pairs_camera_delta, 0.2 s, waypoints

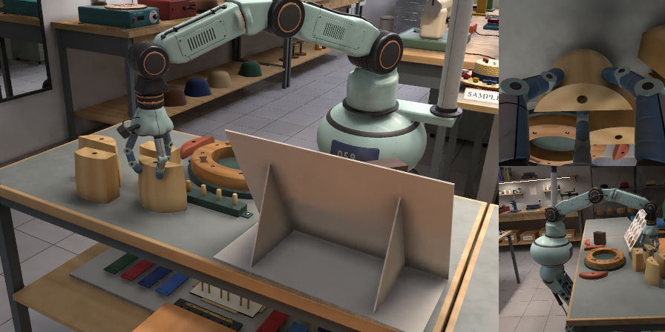R -221 3 1217, -2 92 40, -48 -35 80, 50, tips 0 -34 148, 31 18 147, -25 16 149. Base. Camera 591, 2 -92 -39

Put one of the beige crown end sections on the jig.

position x=-1 y=+1 z=+0 rotation rx=+0.0 ry=+0.0 rz=+0.1 grip=-15 thumb thumb_x=+0 thumb_y=+10 thumb_z=-4 index index_x=-14 index_y=-3 index_z=-4 middle middle_x=+13 middle_y=-9 middle_z=-5 | base forward=+0 left=+0 turn_left=+0.0
